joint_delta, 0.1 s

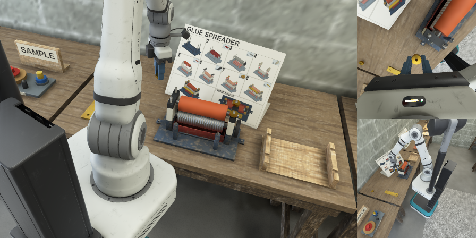R joints -23 16 124 1 40 -123, 440 166 202, 0 1 -100, -57 -82 -1, 25. Torso joints 561. Base. Camera -274 -363 794, 63 39 -67, 56 -82 6

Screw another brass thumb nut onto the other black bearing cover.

R550471494490538287491 B500500500
